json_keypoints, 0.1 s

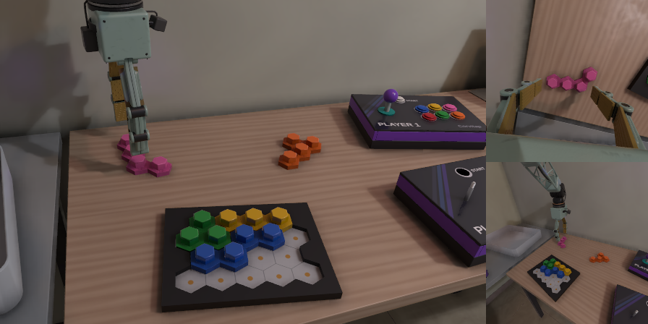R 1047 283 68, 0 0 -100, -99 -12 0, 131. Base. Camera 308 323 491, 77 -30 -57, -32 -94 6
{"arm": {"points": [1047.7, 283.2, 187.9, 1122.2, 292.1, 67.7, 972.7, 273.9, 68.0]}, "base": [0.0, 0.0, 0.000]}

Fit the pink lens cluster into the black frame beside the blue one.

{"arm": {"points": [1047.6, 283.2, 165.3, 1122.2, 291.4, 45.1, 972.5, 274.6, 45.5]}, "base": [-0.1, -0.1, 0.000]}
